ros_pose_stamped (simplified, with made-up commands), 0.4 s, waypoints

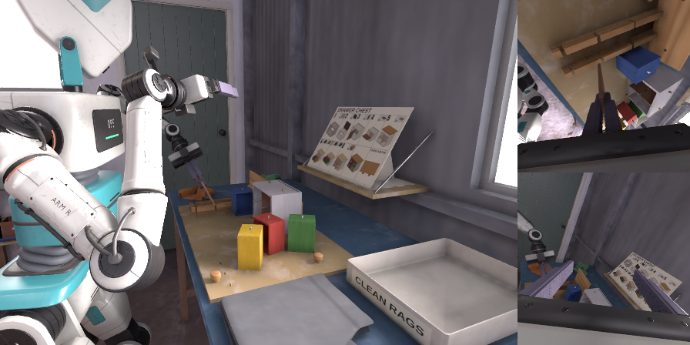R 400 8 460, 45 89 -7, 86 -42 28, 128. L 353 354 143, 45 -48 -76, 89 17 42, 5. Base. Camera 403 -807 448, 15 96 -22, 99 -15 0
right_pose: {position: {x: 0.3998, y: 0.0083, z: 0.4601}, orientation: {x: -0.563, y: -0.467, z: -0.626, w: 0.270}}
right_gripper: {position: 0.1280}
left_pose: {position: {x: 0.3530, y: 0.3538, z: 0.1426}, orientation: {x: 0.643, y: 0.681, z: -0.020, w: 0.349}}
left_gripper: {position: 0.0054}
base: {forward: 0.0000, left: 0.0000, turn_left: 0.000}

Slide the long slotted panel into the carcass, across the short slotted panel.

right_pose: {position: {x: 0.3998, y: 0.0082, z: 0.4601}, orientation: {x: -0.563, y: -0.466, z: -0.626, w: 0.270}}
left_pose: {position: {x: 0.3868, y: 0.2748, z: 0.1468}, orientation: {x: 0.642, y: 0.587, z: 0.134, w: 0.474}}
left_gripper: {position: 0.0000}
base: {forward: -0.0001, left: 0.0000, turn_left: 0.000}
